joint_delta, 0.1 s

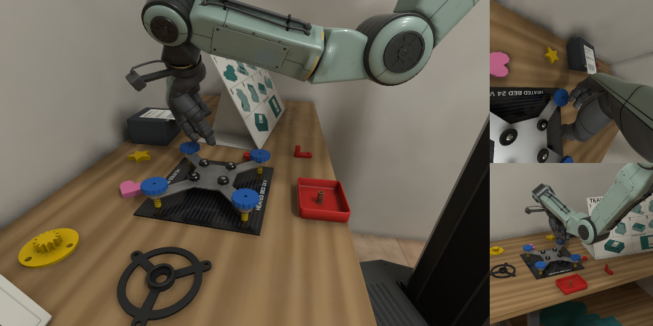R joints 8 29 74 -34 -103 42, 609 -182 86, -42 2 -91, 37 -91 -19, 55, tips 20 21 149, 30 97 151, 8 91 150, -13 48 80. Torso joints 664. Camera 611 376 317, -16 -86 -48, -99 17 2

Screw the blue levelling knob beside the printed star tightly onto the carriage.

R489503486507495512499t500500500i501496500m500500500r500500499
